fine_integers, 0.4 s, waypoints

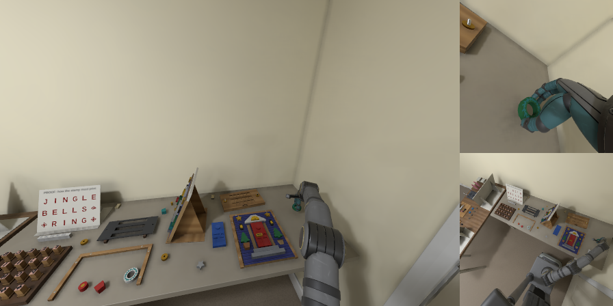R 613 -327 51, 0 -1 -100, 88 -48 0, 39, tips 13 14 104, 20 66 105, 5 65 105. Base. Camera 32 142 643, 91 -15 -39, -17 -99 0
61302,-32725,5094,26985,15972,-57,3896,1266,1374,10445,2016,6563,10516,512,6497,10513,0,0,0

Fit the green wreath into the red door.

58114,-22816,8062,22909,20887,45,2421,1356,2969,10146,1919,5659,10419,514,5798,10312,-21,16,0
